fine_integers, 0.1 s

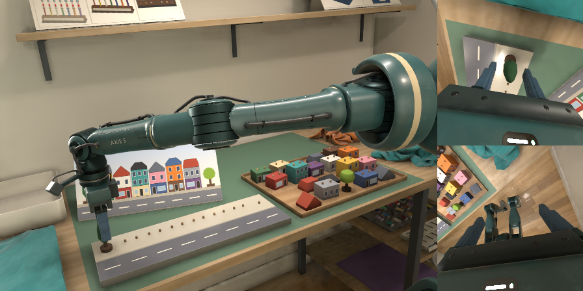R 347 -262 1098, 1 12 -99, -12 -99 -12, 110. L 212 795 856, -1 1 -100, 96 27 0, 54. Base. Camera -556 619 1290, 94 -13 -32, -16 -98 -7
34655,-26164,109805,-30144,1789,22,11000,21200,79522,85559,-18943,-24935,-23,5417,0,0,0

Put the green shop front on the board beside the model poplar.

34646,-26179,109804,-30142,1787,20,11000,21310,79404,90604,-18922,-24947,-38,5417,-2,3,0
